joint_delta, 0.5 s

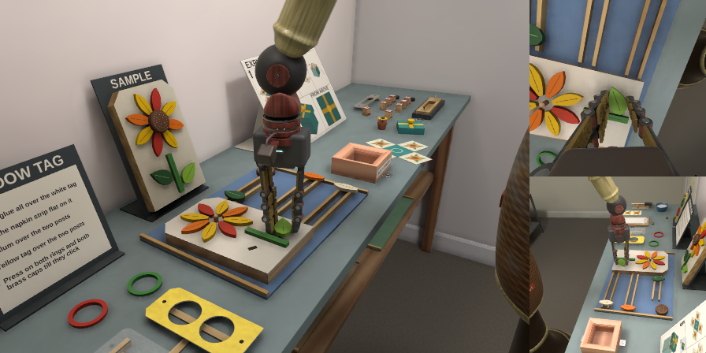R joints -34 35 30 90 0 25 99, 496 312 57, -1 -1 -100, -90 -43 1, 33. Torso joints 327. Camera 68 814 465, 62 -66 -43, -74 -68 -3

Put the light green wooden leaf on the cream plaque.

R501499501501503495496515
